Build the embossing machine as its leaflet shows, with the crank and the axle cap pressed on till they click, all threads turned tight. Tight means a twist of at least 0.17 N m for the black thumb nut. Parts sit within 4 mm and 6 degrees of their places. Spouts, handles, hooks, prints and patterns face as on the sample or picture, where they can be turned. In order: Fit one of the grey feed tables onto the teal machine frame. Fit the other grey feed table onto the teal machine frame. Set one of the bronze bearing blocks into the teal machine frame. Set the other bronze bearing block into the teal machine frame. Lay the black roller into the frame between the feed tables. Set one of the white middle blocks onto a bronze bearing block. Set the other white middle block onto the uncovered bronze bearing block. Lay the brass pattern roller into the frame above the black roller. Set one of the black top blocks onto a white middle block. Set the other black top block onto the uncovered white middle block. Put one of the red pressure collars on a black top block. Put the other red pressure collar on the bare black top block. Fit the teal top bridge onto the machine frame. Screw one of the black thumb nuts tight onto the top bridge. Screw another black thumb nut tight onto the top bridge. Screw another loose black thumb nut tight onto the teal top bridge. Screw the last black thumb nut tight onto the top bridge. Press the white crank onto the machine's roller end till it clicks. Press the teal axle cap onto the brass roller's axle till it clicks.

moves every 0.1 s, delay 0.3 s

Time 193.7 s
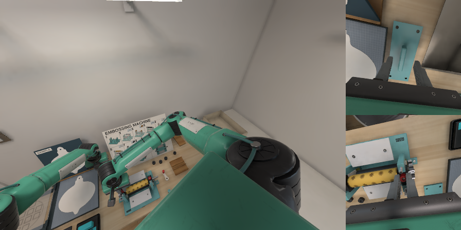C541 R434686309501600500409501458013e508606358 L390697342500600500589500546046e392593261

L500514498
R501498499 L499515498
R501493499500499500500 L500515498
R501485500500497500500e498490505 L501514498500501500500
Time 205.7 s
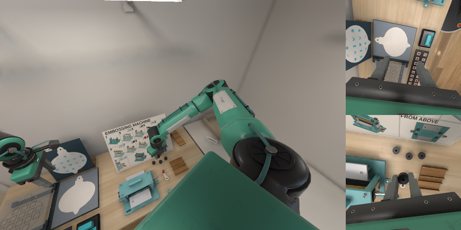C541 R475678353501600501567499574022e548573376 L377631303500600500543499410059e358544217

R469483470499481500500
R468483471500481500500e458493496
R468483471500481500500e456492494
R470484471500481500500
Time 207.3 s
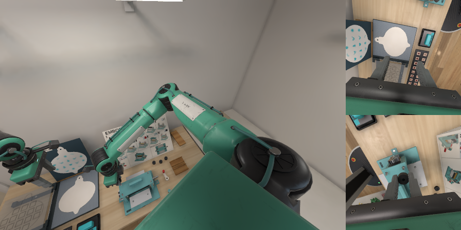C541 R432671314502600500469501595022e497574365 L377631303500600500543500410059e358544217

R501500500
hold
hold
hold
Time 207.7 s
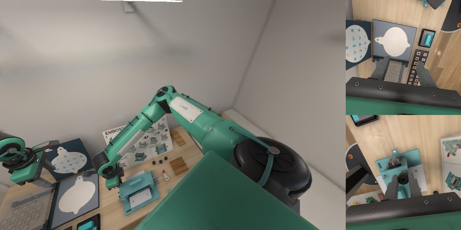C541 R432674314501600500467500594022e496575364 L377631303500600500543500410059e358544217

hold
R502499500 L502499500
R502499501 L503499501
hold
hold
L501499499
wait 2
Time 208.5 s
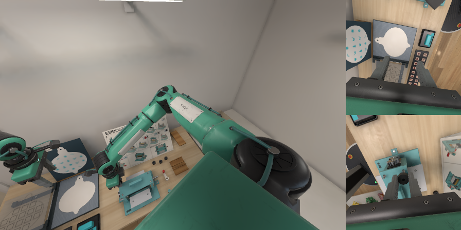C541 R432674315501600500467500594022e497575364 L378631303500600500543500410059e358544217

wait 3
R501503500
R500507500
R500508500500501501500
R500507499
R501507499
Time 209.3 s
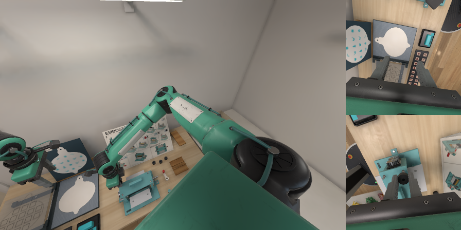C541 R432675315501600500467500594022e496576364 L378631303500600500543500410059e358544217

R501507500
R501506500
R502505500500504500500
R502502500500523500500
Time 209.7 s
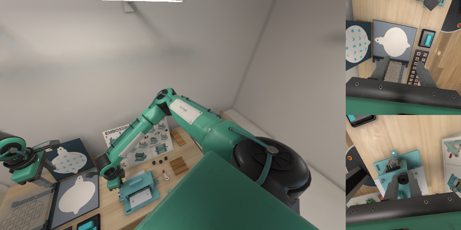C541 R431679315501600500468500595022e496578363 L378631303500600500543500410059e358544217

R501502500500543500500
R501501500500555500500e506513500
R501501500500557500500
R501501500500557500500
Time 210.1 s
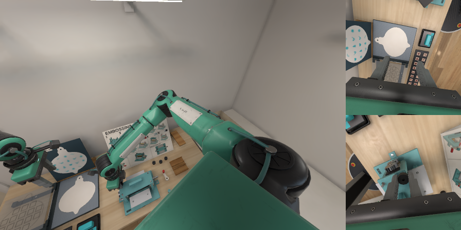C541 R431679315501600500498500600022e498581364 L378631303500600500543500410059e358544217

R501501500500557500500
R501501500500558500500e508515499
R501501500500557500500
R501501500500557501500
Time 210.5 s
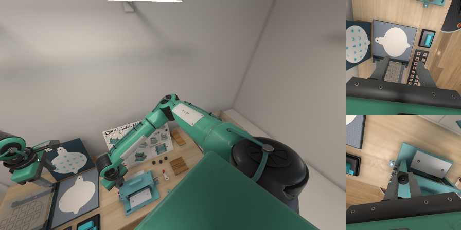C541 R431679315501600500572499569022e501587363 L377631303500600500543500410059e358544217

R500501500500557501500e508515498
R500500500500557500500
R500500501499557501500
R500500501500557501500e508517496
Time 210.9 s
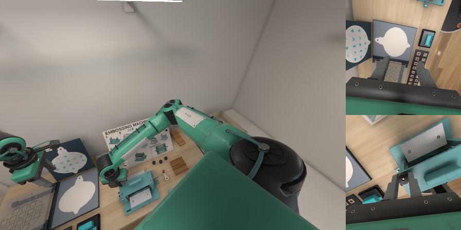C541 R431680315501600500600499495022e504593363 L377631303500600500543500410059e358544217

R500500501500557500500
R500500501500557501500
R500500501500558501500e507516495
R500500501500557501500
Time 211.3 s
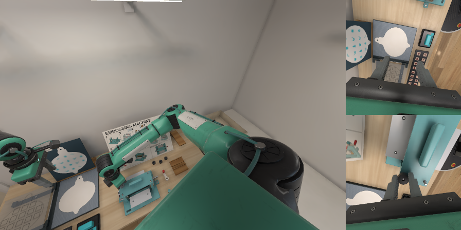C541 R432680315501600500556499417022e507599361 L377631303500600500543500410059e358544217

R500500501500558501500
R500499501500558501500
R500499501500558501500e507518491
R499499501500557501500
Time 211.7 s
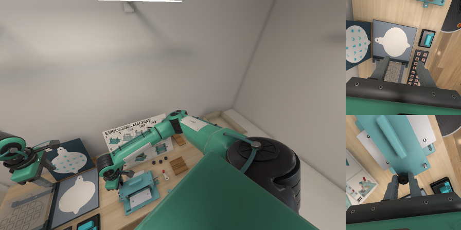C541 R432680315501600500477500403022e511607359 L377631303500600500543500410059e358544217

R499499502500557500500
R499499502500557500500e505518489
R499499502500557501500
R499499502500557501500
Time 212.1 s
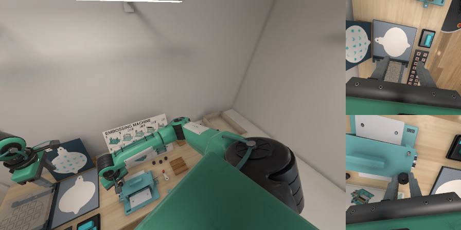C541 R432680315501600500413501451022e514615355 L377631303500600500543500410059e358545217

R499499502500557501500e505519487
R499498502500558501500 Le501498502
R499498503500554501500
R499498503500534501500
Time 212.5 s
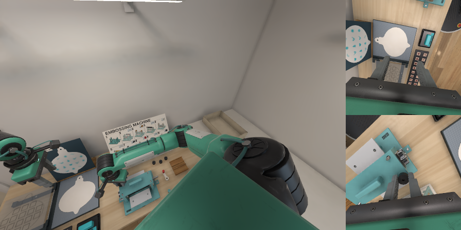C541 R432680315502600500402502520022e517623350 L377631303500600500543500410059e358545217

hold
R499498503501502501500
hold
R499498503501500501511
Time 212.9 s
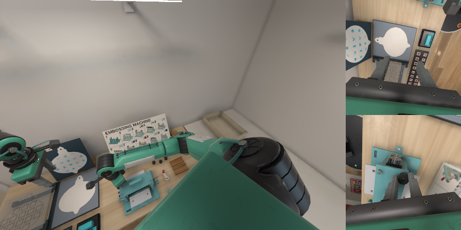C541 R432680315502600499424502565022e518628346 L377631303500600500543500410059e358544218

hold
hold
hold
R501499498500496501500
R501499498500477501500
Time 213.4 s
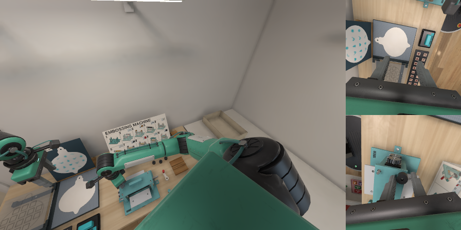C541 R431680315501600500424501565033e518628345 L377631303500600500543500410059e358544218

R501499499501456500500e494482514
R501499500501445500500
R501500500500443499500
R502500499500443499500e491479515
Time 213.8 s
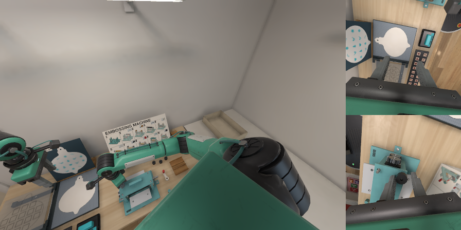C541 R431680315500600500412500547033e518625348 L377631303500600500543500410059e358543217

R501499499500442500500
R501498499500443500500
R501499499500444500500
R501499499500443500500e491480510
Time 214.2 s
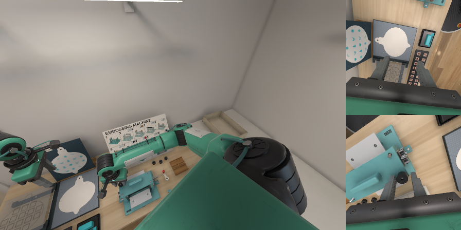C541 R431680315501600500406501466033e515616354 L378631303500600500543500410059e358544217

R501499499500443500500
R501499500500442500500
R502500499501442500500
R502500499501443500500e490481506
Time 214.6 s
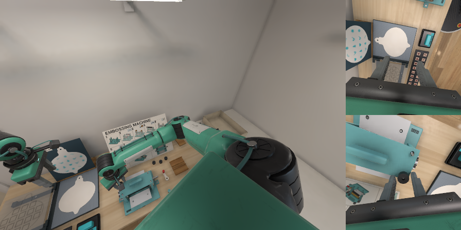C541 R431680315500600500471500404033e511608358 L378630303500600500543500410059e358543217

R501499499500443500500
R501498500500442499500
R502499499500443500500
R501499499500443500500e490483503
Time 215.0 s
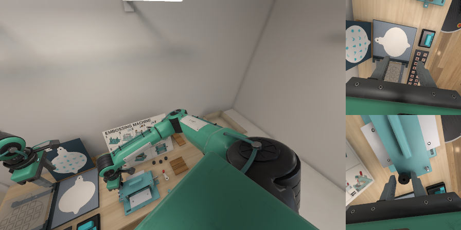C541 R431680315500600500552500415033e508600361 L378630303500600500543500410059e358543217

R501499499500443500500
R501499499501443500500
R502500499500443500500
R501499500500443500500e490484501
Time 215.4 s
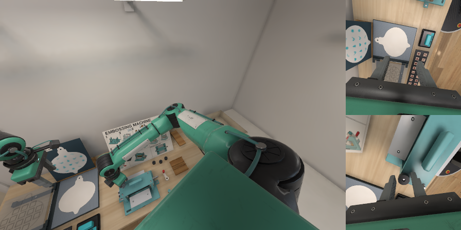C541 R431680315501600500596499471033e504593363 L378631303500600500543500410059e358543217

R501499500500447500500
R501499499500465500500
hold
hold
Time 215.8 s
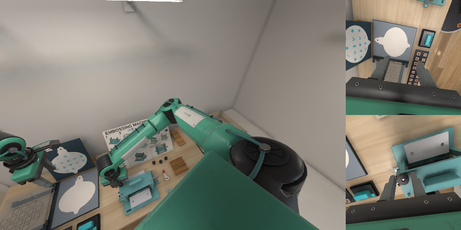C541 R431680315501600500586499551033e501587363 L378631303500600500543500410059e358543217

R502499500500500501467
hold
hold
hold
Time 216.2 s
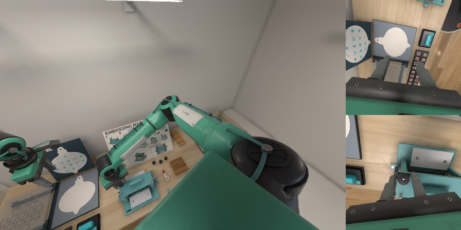C541 R431680315501600500574499568033e501586363 L378631303500600500543500410059e358543217

R501499500500504500500
R501499500500524500500
R501499500500545500500e504511498
R501499500500554500500
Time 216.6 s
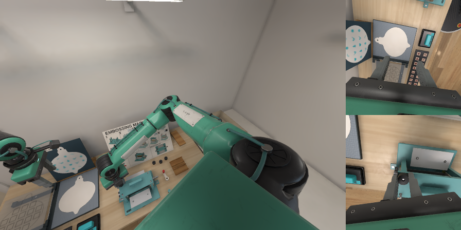C541 R432680315500600500575500566023e501587364 L378631303500600500543500410059e358543217

R501499500500557500500
R501499500500557500500e506515497
R500499500499557500500
R500499500499558500500
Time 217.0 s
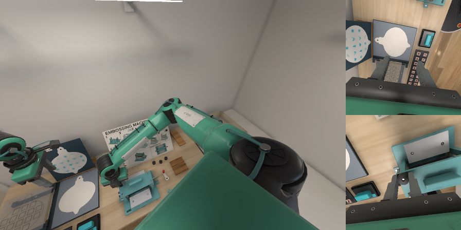C541 R432680315500600500599500511023e504592363 L378631303500600500543500410059e358544217

R500499500499558500500e507516496
R500498501500558500500
R500498501500557500500
R500498501500557500500
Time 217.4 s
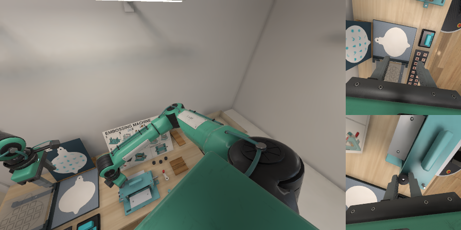C541 R432680315501600500567500426023e507599362 L377631303500600500543500410059e358544217

R500498501500557501500e507516494
R499498501500558501500
R499498501500558501500
R499498501500558501500e507517491
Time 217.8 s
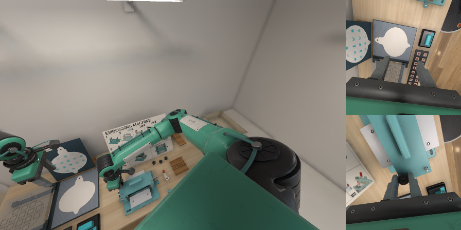C541 R432680315501600500501500400022e510606359 L377631303500600500543500410059e358543217

R499498502500557501500
R499497502500557501500
R499497502500557501500e506518489
R499497502500558501500
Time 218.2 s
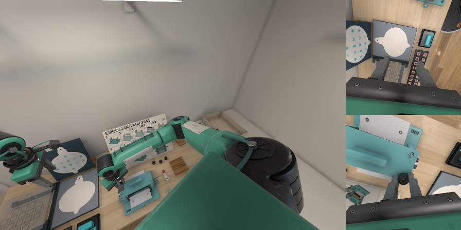C541 R432681315502600500419501441022e514614355 L377631303500600500543500410059e358544218

R499497502500558501500
R499497503500558501500e505519486
R499497503500553501500
R499497503501534501500
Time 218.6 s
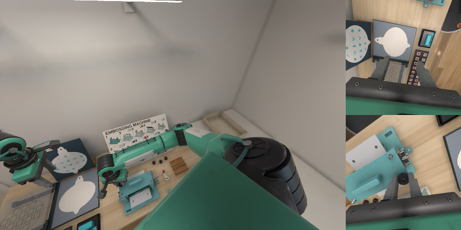C541 R432681315502600500402502520022e517623350 L377631303500600500543500410059e358544218

R499497503501514501500
hold
hold
R499497503501499501511
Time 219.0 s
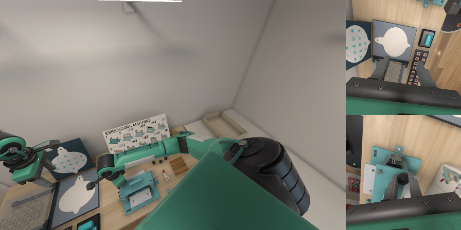C541 R432681315502600499424502565022e519628346 L377630303500600500543500410059e358544218

hold
hold
hold
R501499498500496500500
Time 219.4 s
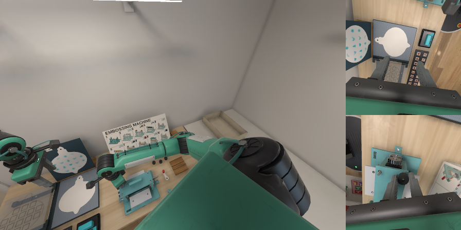C541 R431680315501600500425501566033e518628346 L377631303500600500543500410059e358544218

R501499498500477500500
R501499499500455500500e493481515
R501499499500445500500
R501499500500443500500
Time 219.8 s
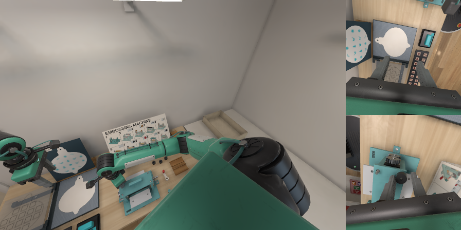C541 R431680315501600500417501555033e518627347 L377631303500600500543500410059e358544217

R502500499500443500500e492479514
R502499499501443500500
R501499499501442500500
R501499499500442499500
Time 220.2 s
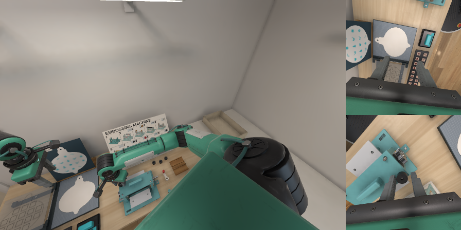C541 R431680315501600500401501487033e515618353 L377631303500600500543500410059e358544217

R501499500500443499500e490480509
R501499499500443500500
R501499499500443500500
R502499499500443500500
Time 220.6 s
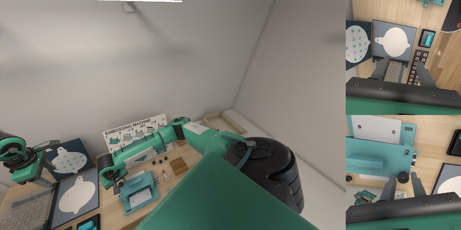C541 R431680315501600500443501418033e512609358 L378631303500600500543500410059e358544217

R502499499500443500500e490481506
R501499499500443500500
R501499500501442500500
R501500499501442500500
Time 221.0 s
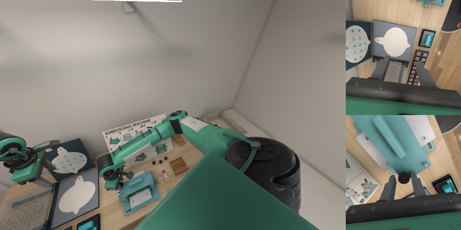C541 R432680315501600500522500403033e509602361 L378631303500600500543500410059e358544217

R501499499500443500500e490483503
R501499499500442500500
R501499500500442500500
R502499499500443500500
